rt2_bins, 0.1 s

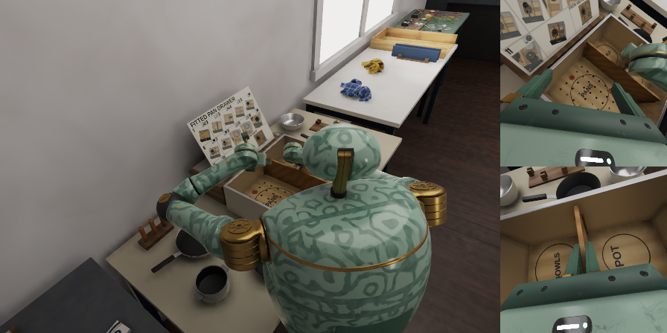R 706 -173 847, 48 -56 -67, -76 -65 0, 9. L 572 115 1008, 68 -25 -69, -34 -94 0, 110. Base. Camera -382 268 1768, 77 -11 -63, -20 -98 -8

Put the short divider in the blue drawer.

0 128 128 126 128 128 128 255 128 128 128 128 128 128 0 128 128 128
